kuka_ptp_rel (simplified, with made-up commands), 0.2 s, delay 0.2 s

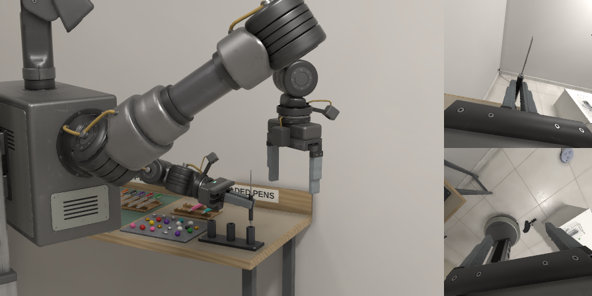R joints 143 46 -128 122 -76 31 158, 428 -347 278, 0 0 -100, 0 -100 0, 110. L joints 69 35 -101 101 10 -3 -111, 590 2 118, 42 -89 -17, -90 -43 0, 11. Torso joints 668. Camera -478 -1349 640, 58 79 -21, 81 -59 -1

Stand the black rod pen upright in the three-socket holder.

L: PTP_REL {A1 -0.94, A2 -0.43, A3 -0.21, A4 -1.20, A5 0.41, A6 0.69, A7 -0.53}
L: GRIP(8.5)
